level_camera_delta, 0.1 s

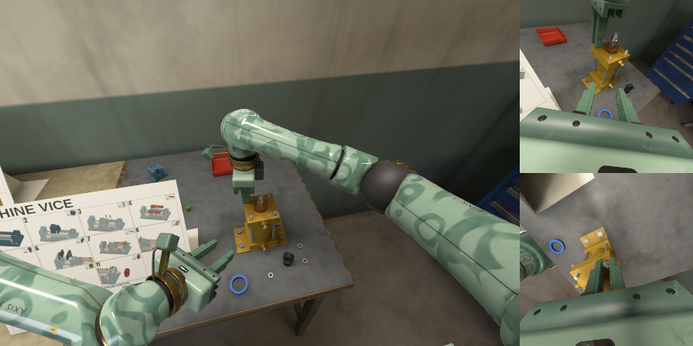R -36 453 384, 0 100 0, -1 0 100, 12. L -84 445 226, 46 49 74, 85 -1 -53, 36. Base. Head -13 44. Camera 619, 0 69 72, 100 0 0

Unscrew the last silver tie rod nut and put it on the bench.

R502502497499499500496 L501500499500500500500 B500500500
